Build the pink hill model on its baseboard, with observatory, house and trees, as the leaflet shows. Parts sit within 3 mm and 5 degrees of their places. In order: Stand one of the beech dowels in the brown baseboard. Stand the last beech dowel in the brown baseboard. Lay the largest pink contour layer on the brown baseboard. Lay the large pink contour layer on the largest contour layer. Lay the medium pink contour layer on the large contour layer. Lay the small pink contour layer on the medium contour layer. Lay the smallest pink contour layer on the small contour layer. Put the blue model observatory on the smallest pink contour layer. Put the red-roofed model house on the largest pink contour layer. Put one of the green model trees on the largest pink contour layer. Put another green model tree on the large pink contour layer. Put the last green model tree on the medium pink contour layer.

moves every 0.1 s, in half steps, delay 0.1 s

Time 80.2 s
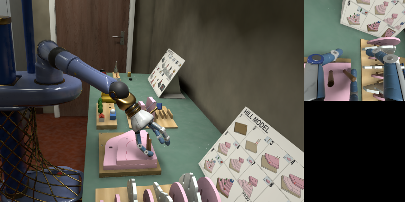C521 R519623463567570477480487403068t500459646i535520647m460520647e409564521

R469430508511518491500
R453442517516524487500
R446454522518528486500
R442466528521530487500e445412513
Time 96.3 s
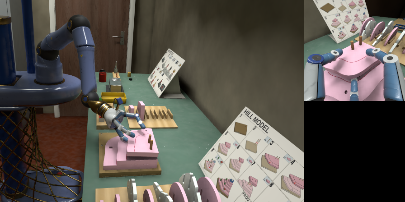C521 R495626478580538454440553440066t500459646i535520647m464520646e422533545

R497506503512500523500
R493506505512500523500m492506501
R490508508511500522500m492506500e475480491
R489508509510500520500e468482485
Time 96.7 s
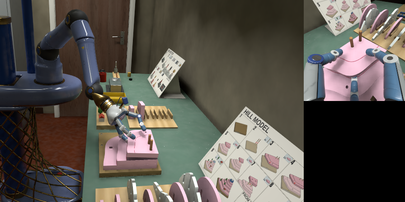C521 R495627479572555458432548445068t500459646i535520647m462522647e419528545

R487506510509500518500e471486486
R487504512509500516500e471486488
R486500512507500512500e472486490
R483482516e471476499
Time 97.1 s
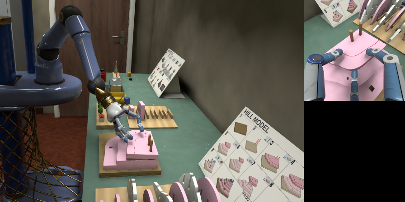C521 R492628481565566462426543448069t500459646i535520647m461523646e413525543

R479460517499500503500m494503501e468462513
R471428514496500500500m500499501
R463410509493500499500m507496500
R458402504490500497500m508495500
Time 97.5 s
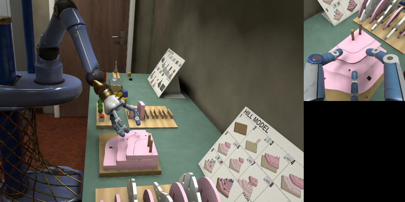C521 R486618484564566461425541448072t500459646i535520647m457525647e404515548

R458404502490502497500
R466422501493502499500
R474446500496500500500
R487472499
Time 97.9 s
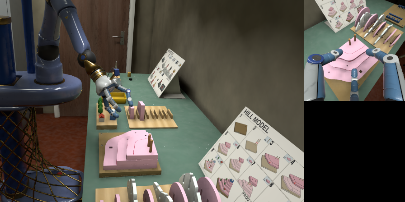C521 R478600485564563456425538446067t500459646i535520647m463521647e394505555

hold
R502498499
hold
hold
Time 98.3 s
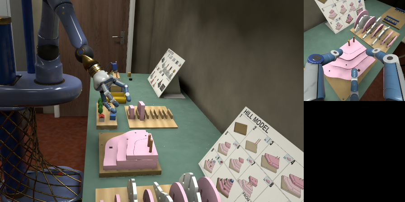C521 R477598484564563456425538445067t500459646i535520647m463521647e393505555

hold
hold
R502504516498494505500t500505500i496497500m505497500
R505508535496486512500t500510500m509494500
R509512550497478519500t500505500i495497500m505497500
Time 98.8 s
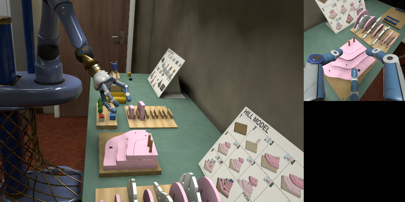C521 R478598487564564457426536443062t500462646i534519647m466520647e392504555

R511516560497474525500t500505500i495498500m505497500
R513516564498472527500t500500501i498499500m501499500e464510465
R513516566497470525500t500506499i493496498m509495498
R512516568497470525500t500501500i498499500m502499500
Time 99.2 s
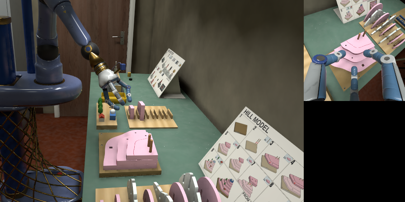C521 R480602499559574467433522429050t500467647i529517647m471516647e386505550

R514516568497470525500
R514518568498470527500
R513518566498470527500m499501500e507518475
R512518566497472525500e514516481
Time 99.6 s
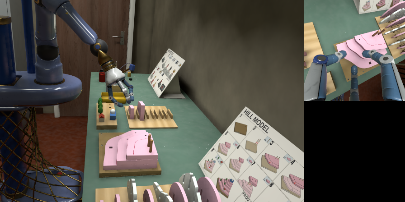C521 R483605514550583477447509415046t500469647i527516647m473515647e386508546

R514516568495472526500
R514516568494470524500
R514516568494470524500
R512516566493472525500
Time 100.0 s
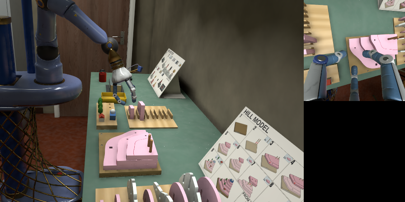C521 R485609528539591484466498406047t500469647i527516647m473515647e392510546

R512514566490472523500e540512508
R512512566489470522500e540512510
R512512566489470522500e544512513
R512512566487472520500e546512518
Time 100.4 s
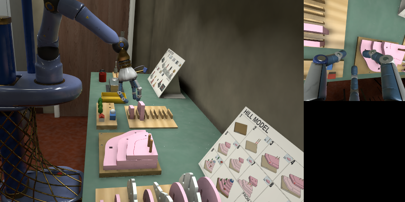C521 R488612542527595484488487402047t500469647i527516647m473516647e401513548

R510514567485472521500
R510512567484470519500
R508510563483470517500
R508510563483470517500
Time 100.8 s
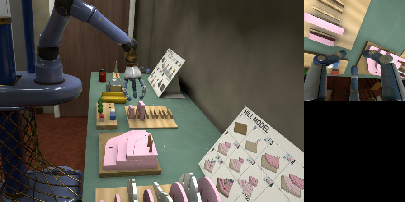C521 R490615556517596478512476404047t500469647i527516647m473516647e411515553

R508510563481472516500e545514532
R508510563480472515500
R506510562480470515500
R506510562480470515500
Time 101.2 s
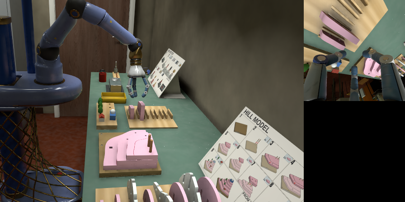C521 R491617569511594468535466413047t500469647i527516647m473516647e421518561

R508510562480470515500
R508510562480470515500e542524541
R505514556482472514500
R506520536487480510500
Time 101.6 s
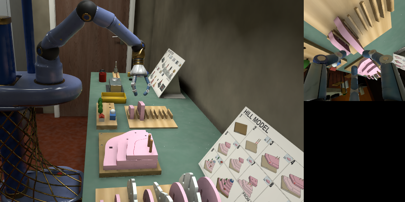C521 R493619581509590457557460428047t500469647i527516647m473516647e430522570

R505524517491488506500
R501518504497494503500
hold
hold
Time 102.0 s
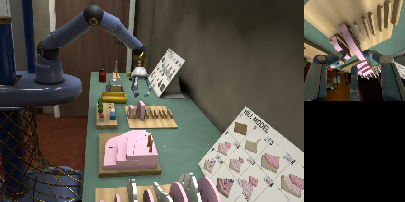C521 R494623585509588453565459436047t500469647i527516647m473516647e433525572

hold
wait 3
R503514490
R504528483
R506540478
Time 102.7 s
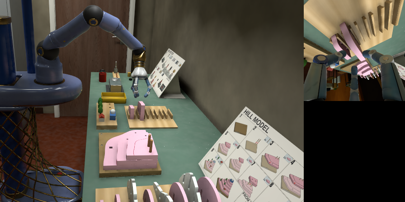C521 R494625583509588454565459435047t500469647i527516647m473516647e434526571

R506542476t500503500i498498500m503498500
R504538479t500508500i493496500m507496500
R503530481t500512500i489494500m511494500e507518486
R503516490t500506500i494497500m505497500
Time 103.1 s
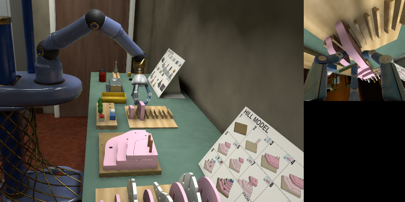C521 R495634579509588454565460435037t500474647i524513647m477513647e436530569

Rt500505498i494496497m506496497
Rt500508496i489493494m511494494
Rt500512494i484490491m516492491
Ri484491492m514494494
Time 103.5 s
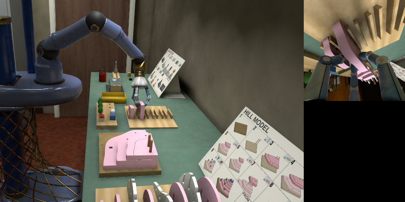C521 R495635578509588454565459435023t500481645i519511646m484507644e436531569

Rt500509496i483490491m511498496
Rt500507497i484490492m508502498
hold
Ri485489492
Rm509503497
hold
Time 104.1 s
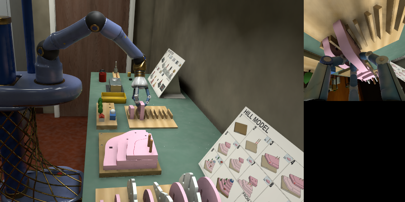C521 R495635578509588454565459435019t500484644i519511646m487504643e436531569

hold
R500476500i484488492m509504498
R500452496501500497500
R500442474505500491500
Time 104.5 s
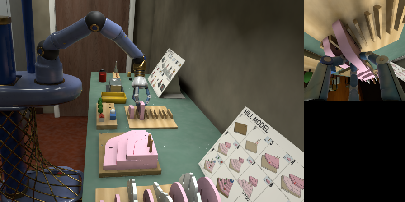C521 R495632578509588454565459435019t500484644i520511646m488505644e434528569

R504448447510500483500i483491491m509496494e444454458
R507464422516500474500e434458443
R508482408520498468500e430464438
R510490406520498468500i484490492m509500497e430472440
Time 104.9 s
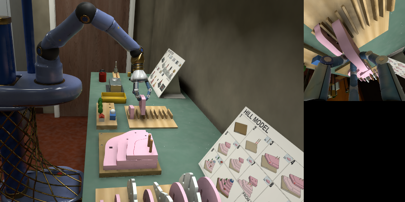C521 R497623566522589461558456432017t500485644i519512646m489502642e421519559

R509492404520498468500m508502498e432482443
R510492401521498466500i485489492e435488446
R510494401521498466500m509503497e438496447
R509492404521500466500t500506498i485488492e444504447
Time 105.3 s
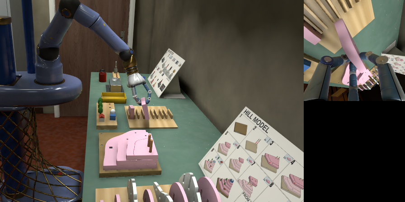C521 R499621546544586474548453426017t500485643i519512646m489501642e407516547

R508494402520500464500e444516441
R508492402518500465500e442532431
R507494400518500465500e435556412
R507492398518500465500t500505497m509503497e421580400
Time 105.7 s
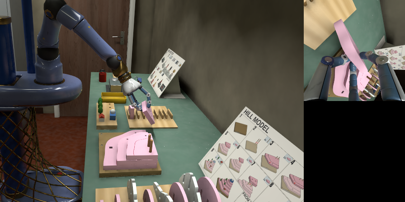C521 R501619526564575485536453419016t500486644i520511646m489502642e395523534

R505490399516502464500e415600401
R504488397515504462500e412614410
R501488396514508460500e417622423
R498488397510510461500m508504498e421630437
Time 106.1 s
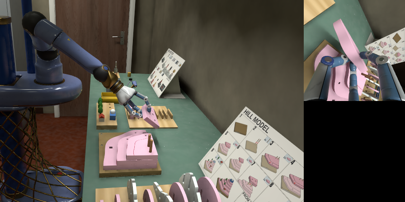C521 R502616506581558491523455413016t500486643i520511646m490502642e379542517

R494486399508512462500
R490484400507516463500
R487484404505520464500i484488491m509505497
R487486408503522464500
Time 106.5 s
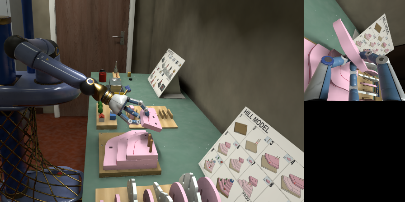C521 R501612485592537486503457410016t500486643i520511647m490502642e366568510

R487490413504522466500
R488506434503518475500i482491491m507499497
R492520458502512484500
R497518482501506491500
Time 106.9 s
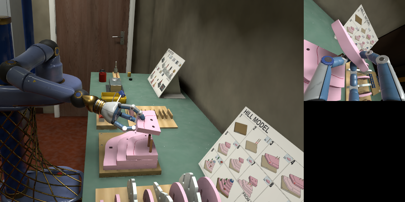C521 R498611470595519474483460410016t500486643i521511646m490502642e362589511

R500508494m508501497
R500504500i484489492
Rm508502497
hold
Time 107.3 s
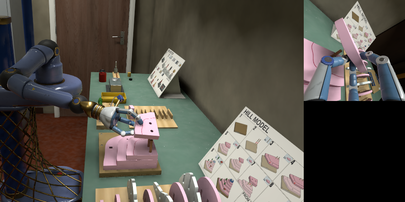C521 R498613468595516473481461410016t500486643i520512646m489501642e362592512

Ri485488492
hold
hold
R502506499496498500500m508503497
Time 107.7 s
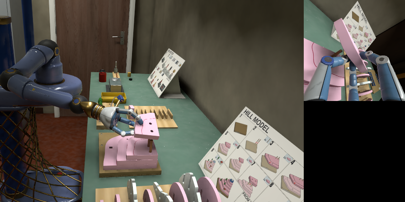C521 R498613468595516473481461410016t500486643i520511646m490501642e362593512

R506512498493498499500
R507516497491498499500
R506514498493498499500
R502508499
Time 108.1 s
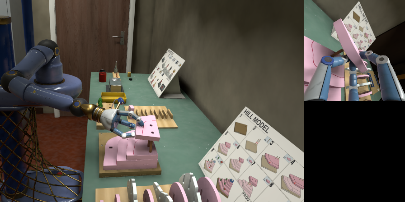C521 R499615468595514473482456412016t500486643i520511646m490501642e363595512

hold
hold
hold
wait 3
R500504500
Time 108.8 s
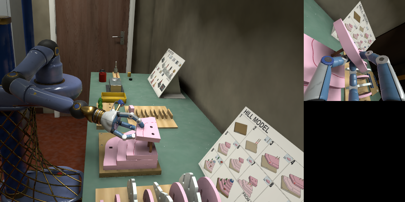C521 R499616468595514473482456412016t500486643i520511646m490501642e363596512

R500508500i485488492m509504497
R502510499
R502510499
R500510500498500501500
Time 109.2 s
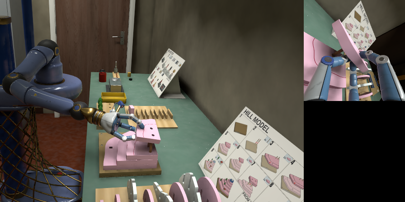C521 R499618468595514474482456412016t500486643i521510647m490502642e364597513

R498508501i482492491m506500497
R498506501497500499500
R499508503494500496500
R501508502493500494500i484489492m508501497
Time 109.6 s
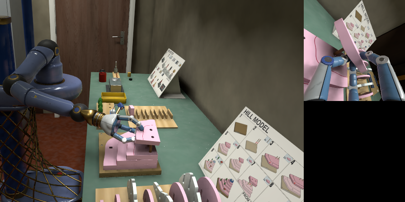C521 R499619468596512473482454413016t500486643i519512646m489501641e364601513

R501508502493502494500m508502497
R501510502491500495500i485488492
R499512503489500494500
R499512503488500492500m508503497
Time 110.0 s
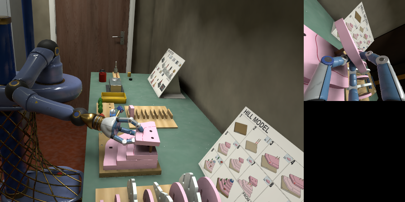C521 R499621468596506473480449416016t500486643i520511646m490501641e364608516

R500512500490500491500e505530513
R500512500493498494500
R499510498496500495500
R500506500
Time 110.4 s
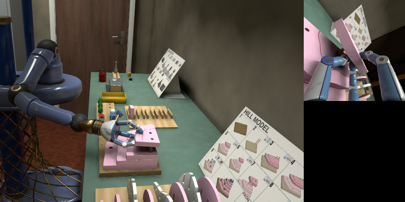C521 R499624468596500473477445419015t500486643i520511646m490501641e365612518

R500502500500500500500
hold
Ri485488492m508504497
hold
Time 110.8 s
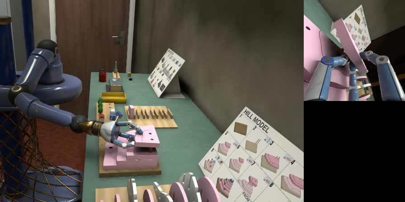C521 R499624468596500473477445419015t500486643i520511646m490501641e365612518

hold
R500502500506500504500t500502499i492494497m504501499
R502506499510500509500t500501500i499500500m500499500
R502508499512500514500t500499500i500501500m499500500
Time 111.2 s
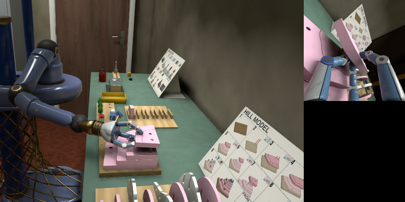C521 R499625468596504473479448417017t500486643i521511647m490501642e365610517

R502508499515500520500t500498500i501501500m498501500
R504504499512500525500t500498500i501500499m498502500
R504502500509500527500t500497500i502501499m497502500
R504502500507500529500t500488502i507504500m489509503
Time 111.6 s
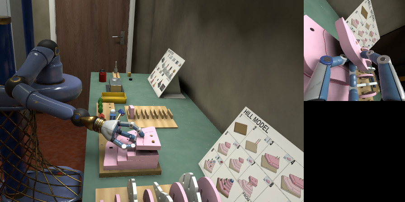C521 R500627468594521474487452413022t500483644i523513646m487502641e366597512

R504502500507500529500t500484502i510506500m485512504
R504500500509500529500t500487502i506504500m487512504
R501502502509500529500i502501500m491508502
R496502501507500527500t500497501i499500500m496505501
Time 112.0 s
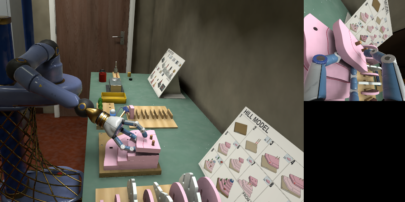C521 R500628468588541476496456410050t500468646i531517647m473514646e374573510

R492500501506500526500m497502501
R489498500505500524500m497501501
R486494497504502522500
R484496498503502518500
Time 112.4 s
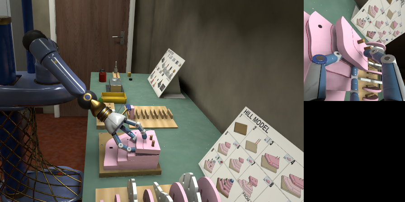C521 R498628467580555478502460409052t500466646i530517647m471517647e391546518

R480496499504502516500
R477482501503504512500
R474462504500508506500
R464436502501516502500
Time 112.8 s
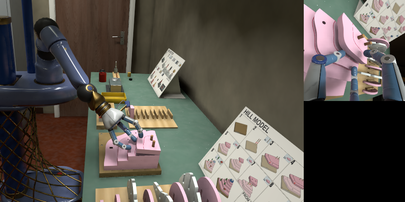C521 R493624467575561476502461408053t500466647i530517647m470517647e395536524

R458418502500520500500
R451408502498520501500
R447408502498520501500
R445410503501520502500
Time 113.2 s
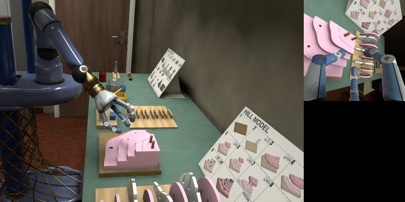C521 R483605467571561465488461409053t500466647i530517647m470517647e387520532

R449416501501518502500e490428571
R460432503500514500500e492448559
R470454499500512500500e496464545
R486476502
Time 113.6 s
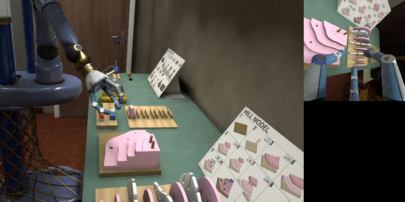C521 R474591467566561457478461411053t500466647i530517647m470517647e386509545

R496492501
hold
hold
hold
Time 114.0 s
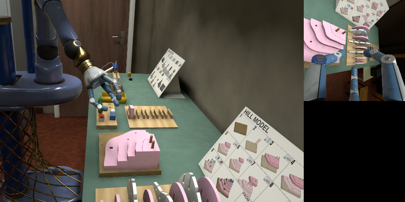C521 R473590467566562457478461411053t500466647i530517647m470517647e386508546

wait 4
R509500505498500501500
R530504520495498504500
R557512544490496508500e530502510
R580522576489494515500e543504517
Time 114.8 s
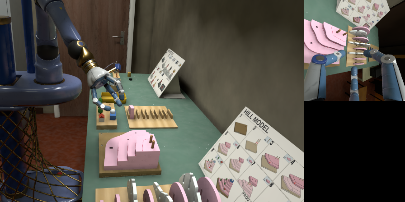C521 R479591471565562455480457412053t500466647i530517647m470517647e389508547

R587538609489492526500
R583554648492486538500
R565572687499480550500e565506539
R534586725508470562500e567506549
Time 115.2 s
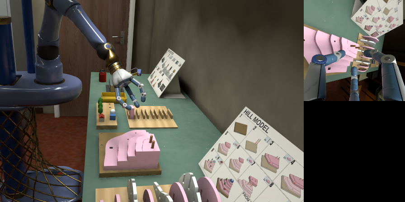C521 R496603501552575458501450413053t500466647i530517647m470517647e401509553

R502586747512460568500e561506551
R471578755518454571500e556508549
R448558734522452566500e546508544
R435538698523456558500e535508538
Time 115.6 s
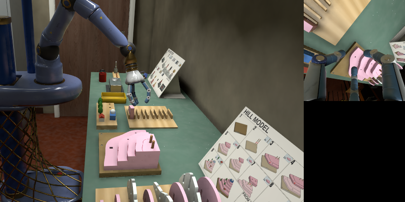C521 R491619552520596479548471417053t500466647i530517647m470517647e413510564

R441522649520464544500e526506528
R460510589515478526500e517506515
R483504537510490513500
R496500506504498505500
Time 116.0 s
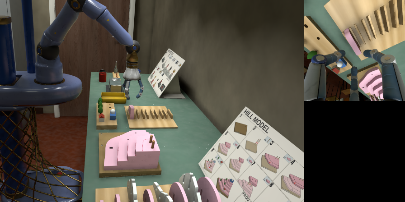C521 R482622575502600491567492426053t500466647i530517647m470517647e417511568

hold
hold
hold
hold
hold
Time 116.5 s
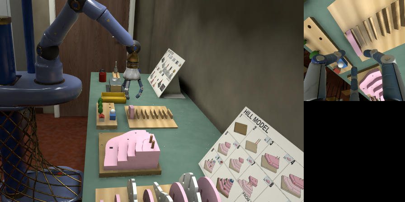C521 R482622575501600491567493426053t500466647i530517647m470517647e417511568

R501498497
hold
hold
hold
R502522499t500501500i499499500m502499500
